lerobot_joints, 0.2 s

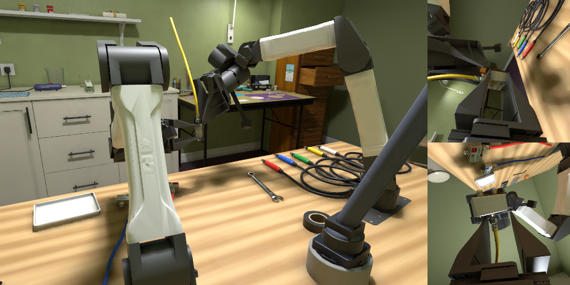R joints 23 21 82 42 31 -39, 418 -4 182, -6 90 -43, -98 2 19, 39. L joints 16 31 117 -56 12 98, 400 22 159, -6 -100 -1, -18 2 -98, 27. Camera -194 421 363, 76 -58 -31, -60 -80 2
{"right_j1.pos": 23.2, "right_j2.pos": 20.9, "right_j3.pos": 82.3, "right_j4.pos": 41.7, "right_j5.pos": 31.4, "right_j6.pos": -38.5, "right_grip.pos": 52, "left_j1.pos": 15.6, "left_j2.pos": 30.7, "left_j3.pos": 117.4, "left_j4.pos": -55.7, "left_j5.pos": 12.1, "left_j6.pos": 97.9, "left_grip.pos": 36}

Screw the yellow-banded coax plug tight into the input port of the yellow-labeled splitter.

{"right_j1.pos": 23.1, "right_j2.pos": 21.1, "right_j3.pos": 82.0, "right_j4.pos": 42.6, "right_j5.pos": 31.0, "right_j6.pos": -40.0, "right_grip.pos": 32, "left_j1.pos": 15.8, "left_j2.pos": 30.7, "left_j3.pos": 117.4, "left_j4.pos": -55.9, "left_j5.pos": 11.3, "left_j6.pos": 97.9, "left_grip.pos": 23}
